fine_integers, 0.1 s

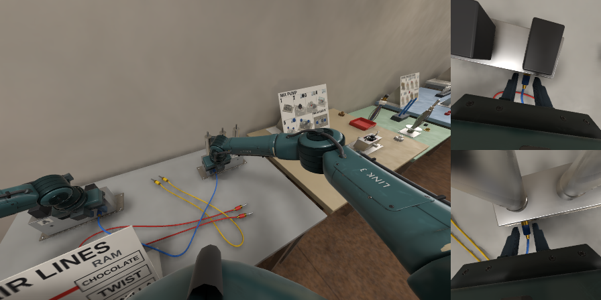R 605 0 60, 34 13 -93, 37 -93 0, 27. L 435 427 63, 27 12 -96, 37 -93 -1, 31. Base. Camera 114 -8 578, 77 -7 -63, -9 -100 0
60475,36,5992,-29661,-5755,-5594,2742,43461,42749,6315,-29887,-5681,-4404,3091,0,0,0

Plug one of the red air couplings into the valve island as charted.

60481,-14,6043,-29662,-5760,-5590,3118,43475,42718,6306,-29896,-5679,-4384,3279,11,6,-2
